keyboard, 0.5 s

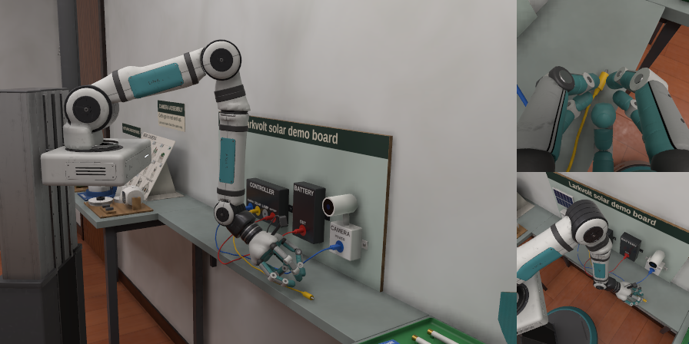R 102 518 1225, 70 59 -41, -71 66 -27, 25, tips 0 -20 146, 19 -6 147, 12 16 147, 13 -17 93, -20 -7 146. Base. Camera 567, 0 19 98, 100 -1 0

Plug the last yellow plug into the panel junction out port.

> d5 f6 s1 e1 x1
